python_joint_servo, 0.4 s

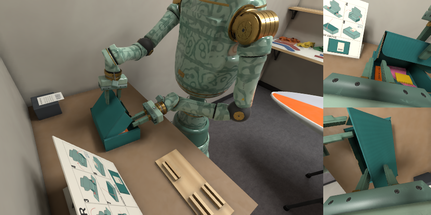R joints 51 -7 -48 67 69 -124 -6, 504 20 947, 10 0 -99, 99 11 10, 38. L joints -1 17 -45 101 -52 -62 104, 440 136 899, 97 11 -23, 12 -99 3, 22. Torso joints 423. Base. Camera 585 665 1422, -36 -69 -62, -91 40 8
right.servo_j([0.884, -0.121, -0.830, 1.167, 1.208, -2.173, -0.102])
right.gripper.move(0.038)
left.servo_j([-0.017, 0.305, -0.789, 1.761, -0.902, -1.077, 1.821])
left.gripper.move(0.022)
torso.move(0.423)
base.move(0.000, 0.000, 0.000)

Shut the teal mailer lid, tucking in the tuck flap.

right.servo_j([0.882, -0.120, -0.837, 1.173, 1.196, -2.168, -0.100])
right.gripper.move(0.037)
left.servo_j([-0.129, 0.450, -0.745, 1.902, -0.903, -1.066, 1.864])
torso.move(0.422)
